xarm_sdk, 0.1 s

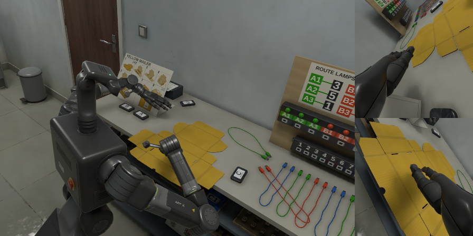R 354 -41 915, 0 0 -100, 72 69 0, 31, tips 62 100 76, 26 142 98, 4 149 106, -17 140 103, -38 118 91. L 570 380 913, 22 -19 -96, -48 83 -28, 28, tips 56 -104 74, 26 -140 101, 4 -153 102, -18 -146 97, -39 -120 89. Base. Camera -271 -792 1805, 55 63 -54, 78 -62 7
right.set_servo_cartesian([353.8, -40.6, 914.5, -179.8, 0.1, 133.7])
right.set_gripper_position(276)
right.move_thumb(61.9, 99.7, 76.3)
right.move_index(26.4, 142.5, 98.0)
right.move_middle(4.4, 149.1, 106.0)
right.move_ring(-17.0, 140.1, 102.7)
right.move_little(-38.0, 118.5, 90.7)
left.set_servo_cartesian([570.5, 380.4, 913.2, -163.8, 4.9, -148.3])
left.set_gripper_position(246)
left.move_thumb(55.6, -103.7, 74.4)
left.move_index(26.0, -140.1, 101.1)
left.move_middle(4.4, -152.9, 101.6)
left.move_ring(-17.7, -145.6, 97.0)
left.move_little(-39.1, -120.3, 88.6)
base.move(0.0, 0.0, 0.0)

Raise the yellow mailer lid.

right.set_servo_cartesian([352.1, -40.4, 912.1, -179.8, 0.1, 133.7])
right.set_gripper_position(261)
right.move_thumb(56.1, 103.6, 74.5)
right.move_index(26.8, 142.6, 97.5)
right.move_middle(4.4, 153.0, 101.8)
right.move_ring(-17.6, 144.5, 98.4)
right.move_little(-39.9, 121.9, 86.3)
left.set_servo_cartesian([571.1, 379.4, 909.4, -163.8, 5.0, -148.3])
left.move_thumb(56.1, -103.6, 74.9)
left.move_index(26.3, -143.1, 97.2)
left.move_middle(4.4, -153.8, 101.7)
left.move_ring(-17.6, -145.2, 97.6)
left.move_little(-39.7, -123.0, 85.1)
base.move(-0.1, -0.1, 0.0)
